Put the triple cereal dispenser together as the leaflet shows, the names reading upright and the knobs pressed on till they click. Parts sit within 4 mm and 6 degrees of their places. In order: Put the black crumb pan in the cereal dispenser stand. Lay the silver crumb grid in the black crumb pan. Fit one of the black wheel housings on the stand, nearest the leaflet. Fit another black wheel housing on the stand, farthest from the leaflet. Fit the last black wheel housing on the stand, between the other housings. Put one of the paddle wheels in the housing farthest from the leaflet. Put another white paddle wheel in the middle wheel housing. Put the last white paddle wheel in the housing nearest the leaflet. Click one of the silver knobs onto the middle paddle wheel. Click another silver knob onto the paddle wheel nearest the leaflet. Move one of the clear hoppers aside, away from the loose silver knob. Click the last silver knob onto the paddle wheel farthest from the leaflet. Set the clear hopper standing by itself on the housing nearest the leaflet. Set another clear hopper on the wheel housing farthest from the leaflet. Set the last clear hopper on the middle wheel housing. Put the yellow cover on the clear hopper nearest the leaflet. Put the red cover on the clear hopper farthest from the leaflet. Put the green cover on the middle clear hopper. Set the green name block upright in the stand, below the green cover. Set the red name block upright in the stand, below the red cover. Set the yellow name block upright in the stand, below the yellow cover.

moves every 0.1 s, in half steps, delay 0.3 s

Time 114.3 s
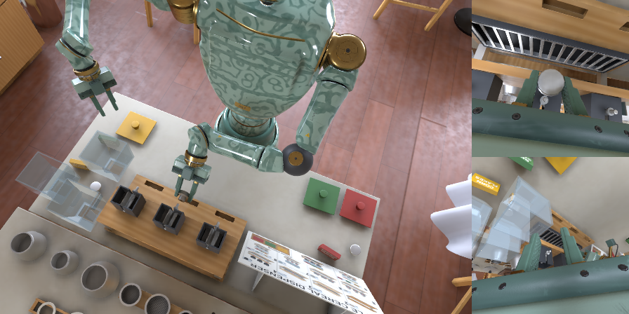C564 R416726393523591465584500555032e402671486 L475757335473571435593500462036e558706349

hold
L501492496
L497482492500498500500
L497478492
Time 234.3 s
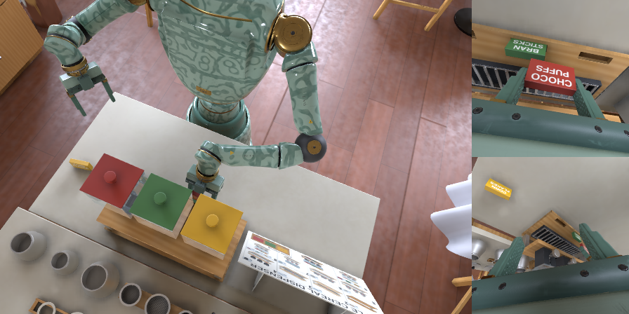C564 R408726397524591466581500559087e379720472 L486764338486594469591500458069e566708360

L403494538
L404498536500498500500
L412508534e409498525
L440532525e440506525
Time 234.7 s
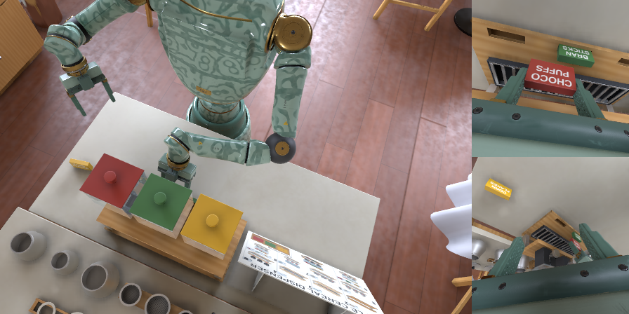C564 R408726397524591466581500559087e379720472 L464763346486594469592500461069e544710360

L472552514
L491556505500500502500
L500550502
L502530500
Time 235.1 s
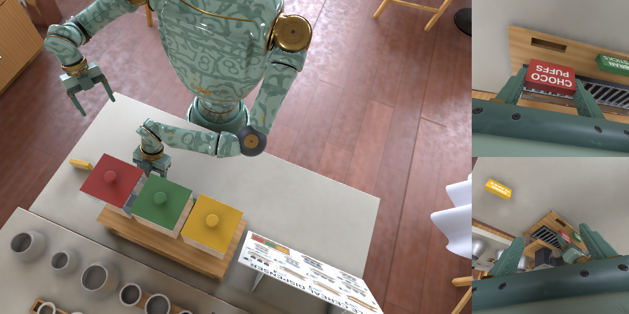C564 R408726397525591466581500559087e379720472 L446766353488594469592499462069e525710366

hold
hold
L502500500
L502500500
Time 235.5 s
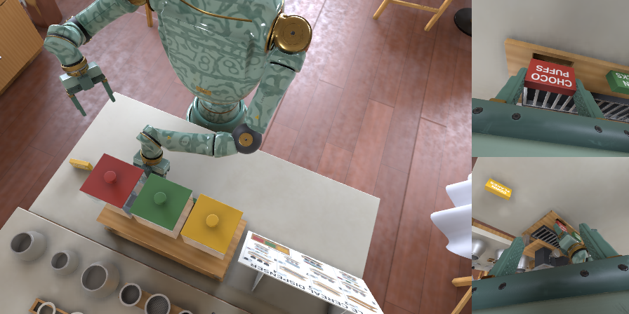C564 R408726397525591466581500559087e379720472 L444776353487594468592500462069e523714369

hold
hold
L502500500
hold
L502498500
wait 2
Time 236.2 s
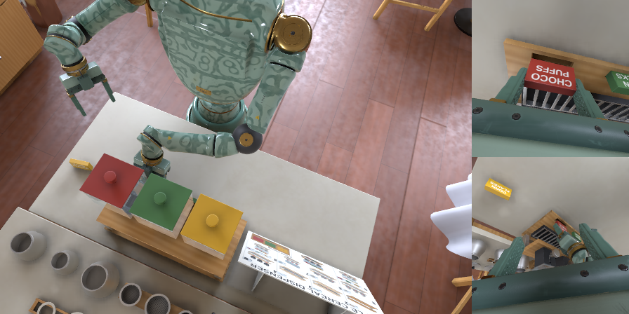C564 R408726397525591466581500559087e379720472 L445776353487594469592500462069e524714369

L500508500500498500500
L502516500500498502500
L502516502
L502514500
L500516500
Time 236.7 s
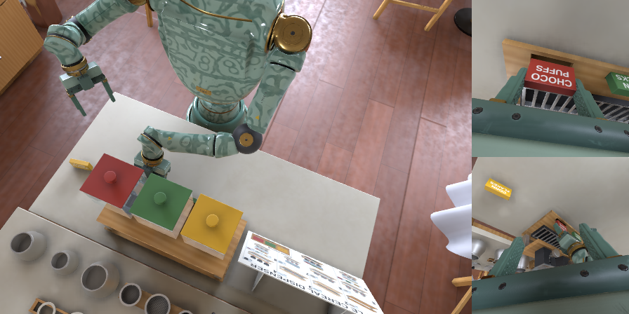C564 R408726397525591466581500559087e379720472 L445777353487594469593500463069e524715369

L502518500
L502510500
hold
hold
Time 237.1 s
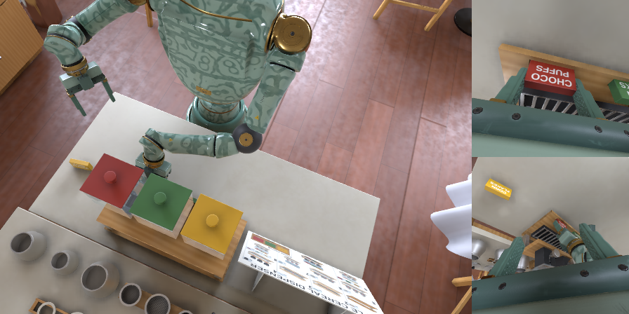C564 R408726397525591466581500559087e379720472 L445781353486594468593501463069e524716371

L502502500500500500518
hold
hold
hold
hold
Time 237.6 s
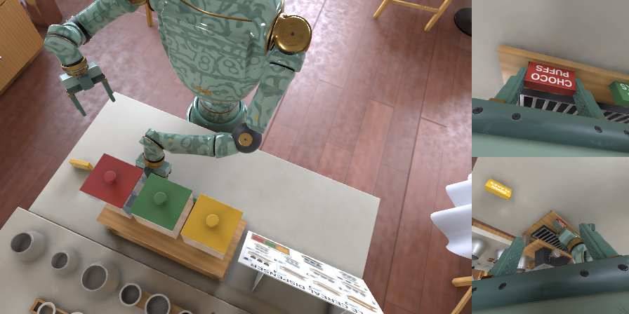C564 R408726397525591466581500559087e379720472 L445781353486594468593501463070e524717371

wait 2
L503476508
L510450516
L529440512500502500500
L550438505502506500500e552478463
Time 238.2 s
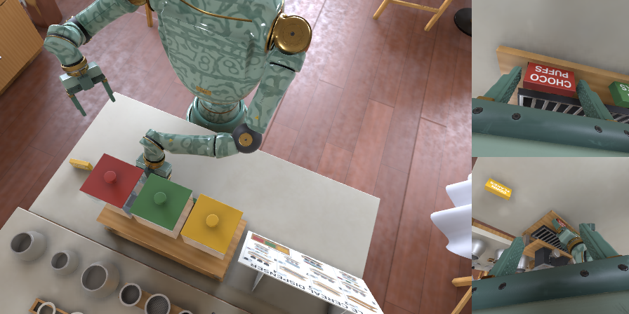C564 R408726397525591466581500559087e379720472 L445782353486594468593501463087e524717371

L569442500502518498500
L578446495502530498500
L580448494502536498500
L582448494502538498500
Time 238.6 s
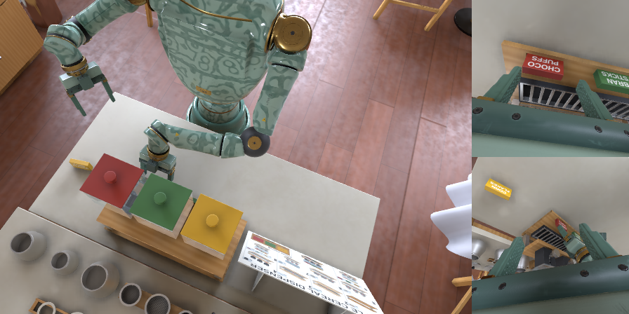C564 R408726397525591466581500559087e379720472 L451770356485594469592502460087e531714366

L580448496502538500500
L580448496502538500500
L580448494500538502500
L580450494500536502500
